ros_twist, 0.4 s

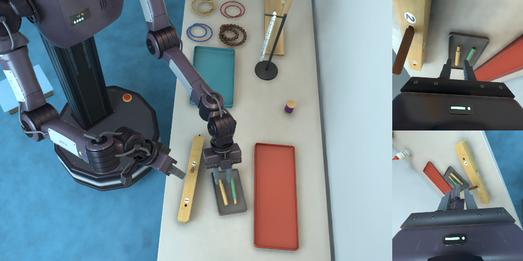R 611 -71 186, 45 40 -80, -84 -12 -53, 32. L 687 62 58, 41 -22 -89, 47 88 0, 28. Camera 949 -371 1334, -31 34 -89, 66 75 5

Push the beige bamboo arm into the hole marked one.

right_twist: {linear: {x: 0.000, y: 0.000, z: 0.000}, angular: {x: 0.00, y: 0.00, z: 0.00}}
right_gripper: {position: 0.032}
left_twist: {linear: {x: 0.022, y: -0.008, z: -0.081}, angular: {x: 0.00, y: -0.02, z: 0.00}}
left_gripper: {position: 0.021}
